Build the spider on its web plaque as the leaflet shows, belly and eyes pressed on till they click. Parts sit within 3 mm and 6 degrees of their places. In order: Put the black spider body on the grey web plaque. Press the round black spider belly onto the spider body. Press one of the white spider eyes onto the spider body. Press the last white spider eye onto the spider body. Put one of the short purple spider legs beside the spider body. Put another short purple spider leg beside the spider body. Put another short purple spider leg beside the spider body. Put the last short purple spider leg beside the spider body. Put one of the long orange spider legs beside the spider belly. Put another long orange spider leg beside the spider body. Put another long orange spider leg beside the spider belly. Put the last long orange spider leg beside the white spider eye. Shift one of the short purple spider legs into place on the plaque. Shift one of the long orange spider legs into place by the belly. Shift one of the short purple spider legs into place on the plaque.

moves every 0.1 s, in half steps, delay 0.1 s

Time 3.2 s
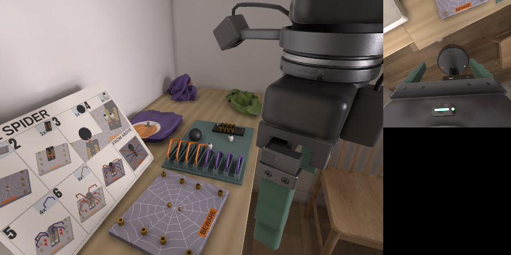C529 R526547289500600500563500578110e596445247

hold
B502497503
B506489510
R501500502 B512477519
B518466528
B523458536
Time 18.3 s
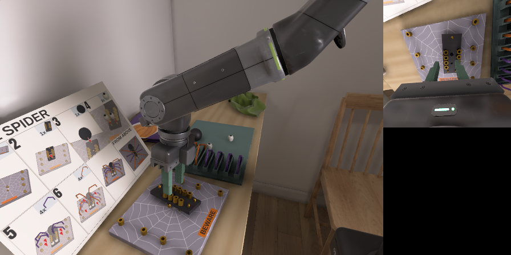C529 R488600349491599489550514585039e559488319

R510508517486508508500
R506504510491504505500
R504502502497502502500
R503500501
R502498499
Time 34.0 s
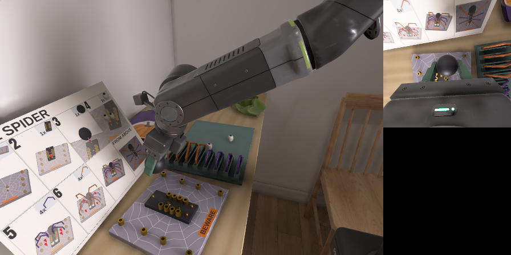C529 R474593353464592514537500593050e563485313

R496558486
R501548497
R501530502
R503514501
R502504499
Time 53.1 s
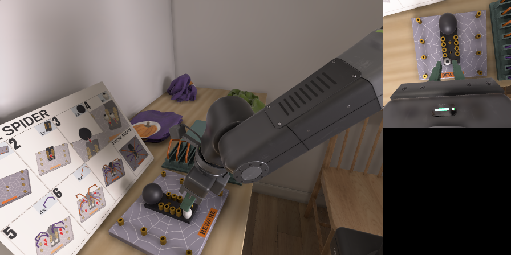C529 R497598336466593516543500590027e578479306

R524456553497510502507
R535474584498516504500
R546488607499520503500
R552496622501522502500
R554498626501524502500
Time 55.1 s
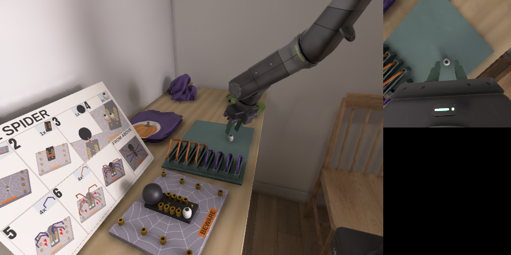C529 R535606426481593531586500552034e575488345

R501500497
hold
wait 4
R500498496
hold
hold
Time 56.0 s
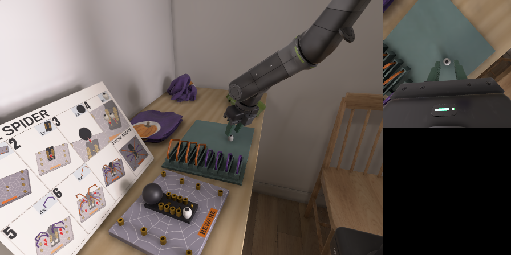C529 R535607425481593532585500552034e575489346

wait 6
R501504497
R501514497
R501524497502500499500
R501530497
R501524497
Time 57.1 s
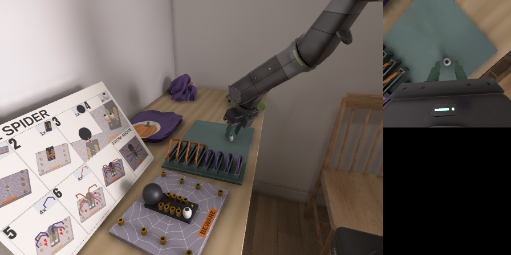C529 R535611425481593532586500552034e573490348

R502512499
R502504499
hold
R501498497
R501498497501500502474
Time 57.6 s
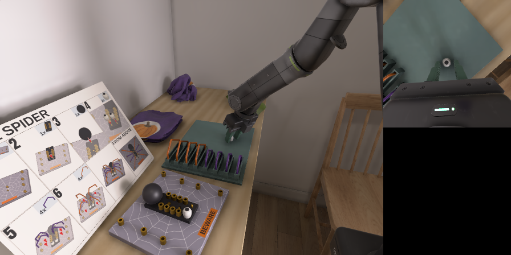C529 R535614425481593532585499552034e572491349

hold
hold
hold
hold
hold
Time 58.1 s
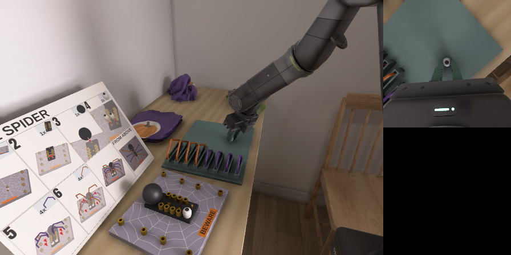C529 R535614425480593533585500552019e572491349

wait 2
R501488497
R501474497
R501450497
R501428497
R497414488499496498500
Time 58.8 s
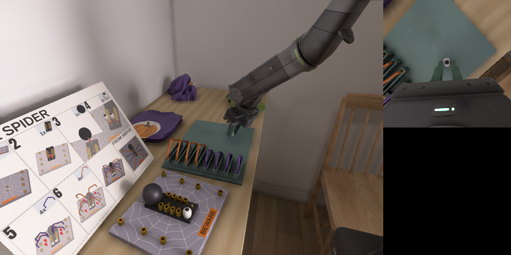C529 R535606425480592533585500552019e575489346

R490414475501490497500
R477434448503480498500
R465458419505468497500
R454478393508456493500
R448492378508448493500
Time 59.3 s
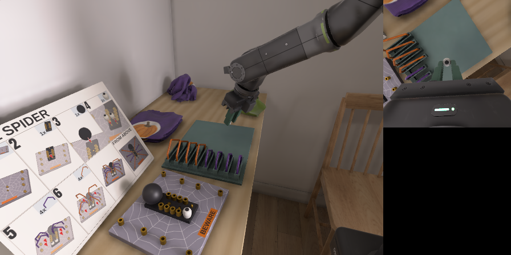C529 R529589412477592531574496567019e582481332

R445500372508446493500
R445500372507446492500
R444500371505444493500
R443498369501444495500
R445500368496444498500
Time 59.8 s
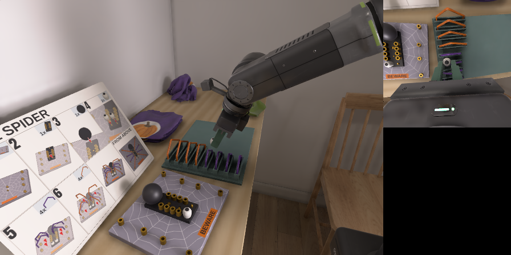C529 R513589374469592522526486595019e587477315

R446502367490444499500
R451512378484446500500
R458524395480452502500
R469544426483466503500
R482560457488480503500
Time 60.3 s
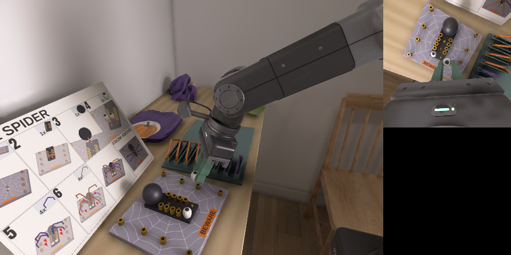C529 R501592346464593498485496599019e585477311

R492562482
R500552496
R502532499
R500514500500500500500
R500504500
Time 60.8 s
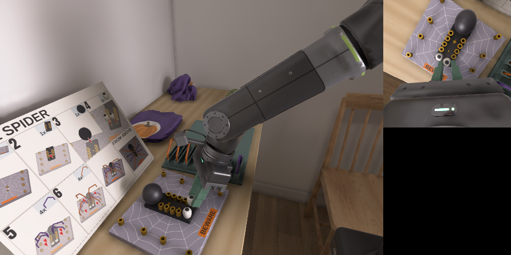C529 R500605342464593492479500598019e574481314

hold
R503500501
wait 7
R500500500
R501502502
R501506502
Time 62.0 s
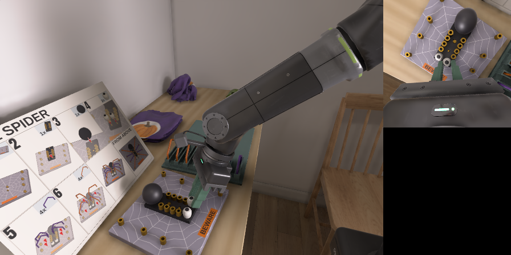C529 R500606342464593492479500598019e573481315

R501508502
R501508502
R502508499
R502510499
R502510499
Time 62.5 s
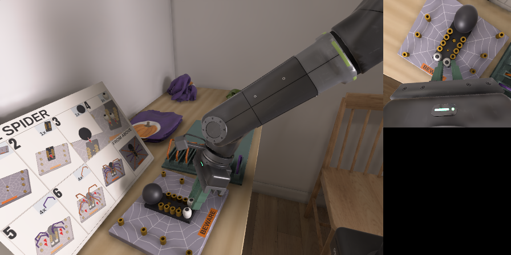C529 R500609342464593492479500598019e571482316

R500508500
R500510500
R502512499
R502516499
R502518499
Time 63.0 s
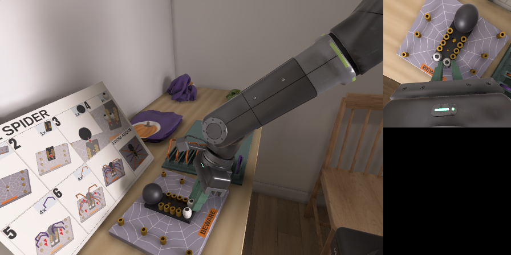C529 R500609342462592492479500598019e571482316

R500520500
R500524500
R499526498
R500500500501500497500
hold
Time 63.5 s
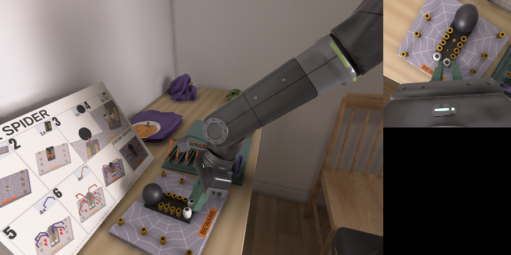C529 R500609342462592492479499598019e570482316

hold
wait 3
R500502500500500500510
R500502500499500498507
hold
hold
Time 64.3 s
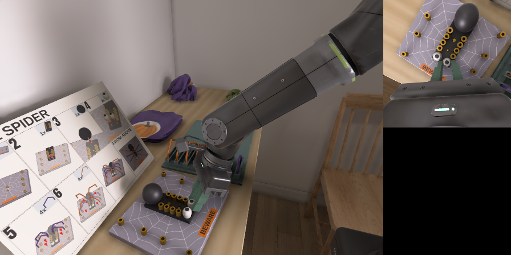C529 R500609343464593492478500598029e570482316

R502494499
R502486499
R502472499
R501454497
R503440501503500501500
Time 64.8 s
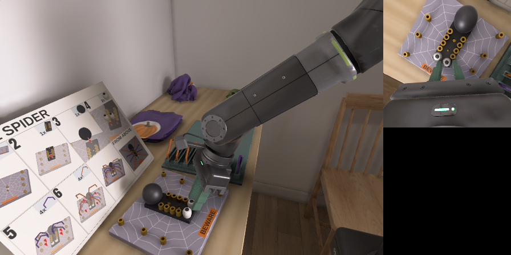C529 R500607342464593492479500598026e573481315

R506434506504496500500
R517440518512488497500
R534452538528476493500
R553468560543460487495
R572484581551444480500
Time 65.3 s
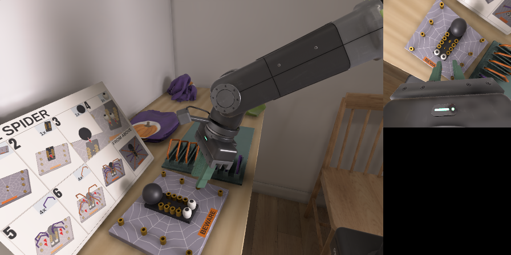C529 R503591347467594499469490595026e586477311

R584494594550436471500
R590500596543432459500
R586506589536438450500
R574514577529450442500
R559520558524462445500
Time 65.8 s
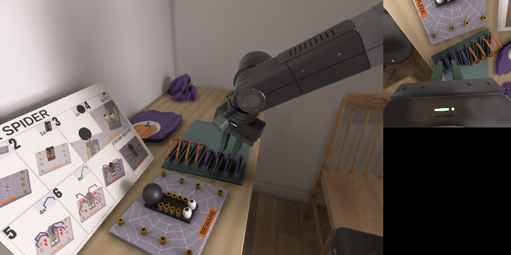C529 R527590372493596527415480549021e588477314

R537524536515476459500
R523524519509488476500
R511518507
R504510500501500497500
hold
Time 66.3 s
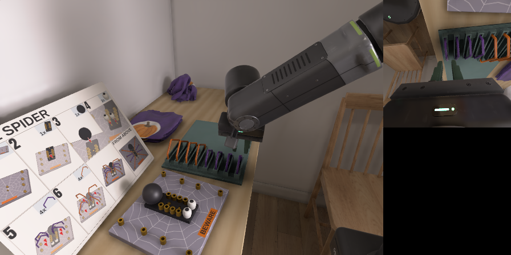C529 R534595380513592537406500533021e580479317

R500500500
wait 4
R500500500
hold
hold
R502500499
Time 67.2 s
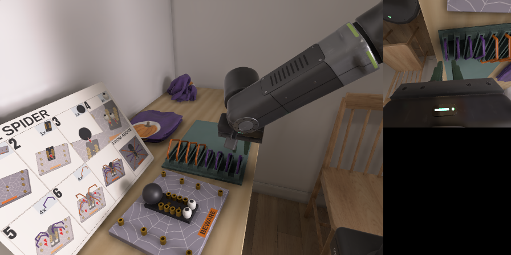C529 R534596380513592537406500533021e580479318

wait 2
R502506499
R502514499
R503522501
R503528501
R502524499
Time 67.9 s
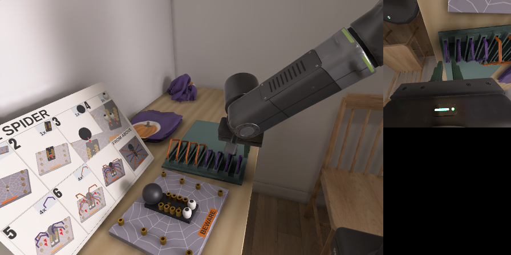C529 R534599380513592537406500533021e578480319

R502514499
hold
hold
R502500499500500500478
hold
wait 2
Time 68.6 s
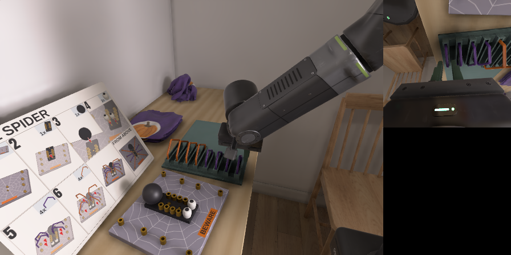C529 R534602380513592536406500533021e575481320

hold
hold
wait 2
R499494498
R499486498
R502472499
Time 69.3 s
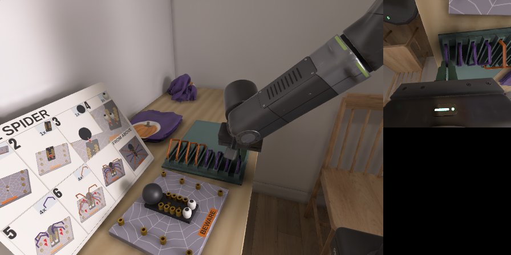C529 R534602380513592536406500534005e576481319

R502456499
R502436499
R496422498501498502500
R481422490497496511500
R460432479492494523500
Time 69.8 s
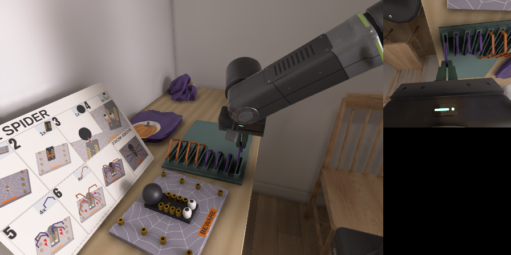C529 R534588380512592537406499533005e585478315

R432452466490490531500
R409470453488488535500
R393486446490488527500
R388494442493488516500
R391504443500492496500
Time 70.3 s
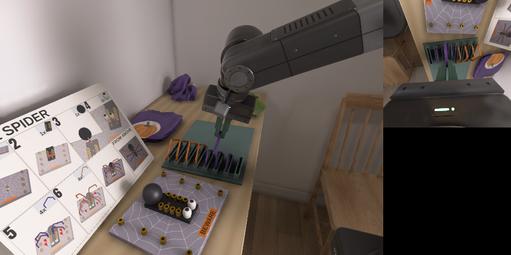C529 R511576368485595528406477525005e588477311

R401510449509496479500
R423526459514500469500
R446540471515502466500
R469556483511500475500
R486566492506500487500
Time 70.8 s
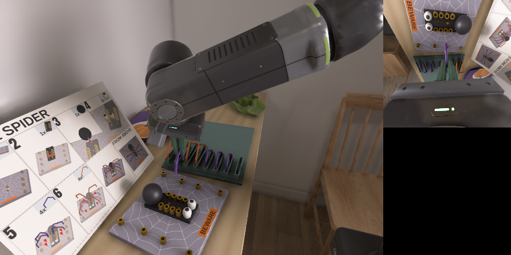C529 R491582358503593535403495522005e566484311

R499558498
R503544501
R503528501
R503514501
hold
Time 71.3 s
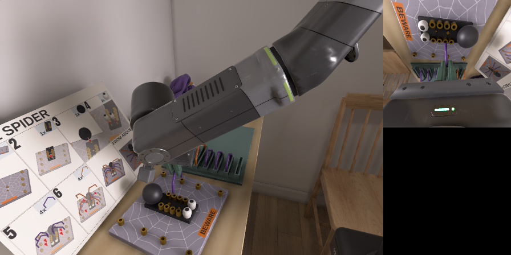C529 R489596357509592538402500522005e555489311

hold
R502498499
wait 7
R503500501
R503502501
R503506501
R503508501
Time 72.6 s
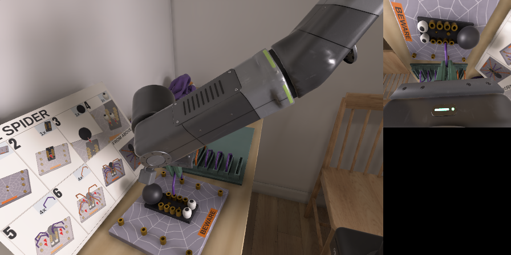C529 R489597357509592538402500522005e555489311

R501510502
R501510502
R503510501
R502508499
R502506499
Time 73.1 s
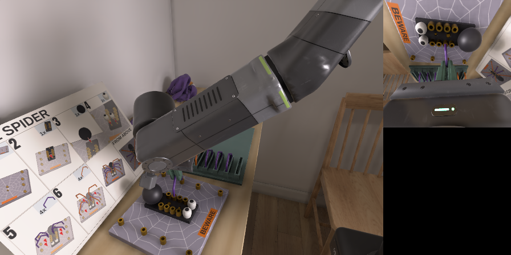C529 R489600357509592538402500522005e553490311

R502506499
hold
hold
R502498499
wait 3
R503498501500500500510
R503498501500500500508
hold
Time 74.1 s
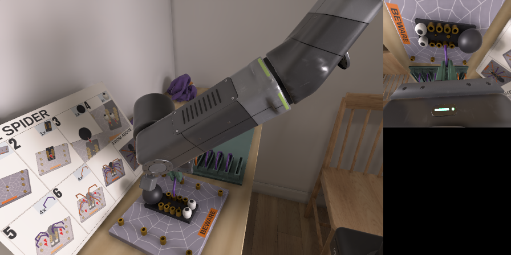C529 R489600357509592538402500522005e553490311

R500500500
hold
R502496499
R504492500
R504484500
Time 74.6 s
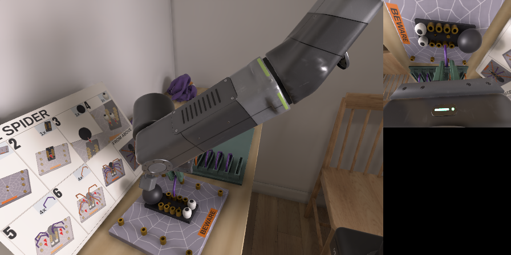C529 R489600357509592538402500522013e553490311

R503474501
R503462501
R506458503499500505500
R520458514491500517500
R538468526484500525509
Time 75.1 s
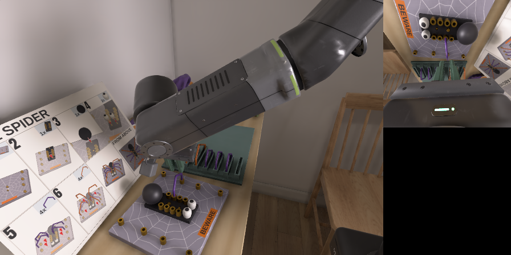C529 R490592357506593537402498522013e558488311

R562482543481500532500
R579496554479502531500
R594504563476506518500
R600510565476508502500
R596516558474508487500
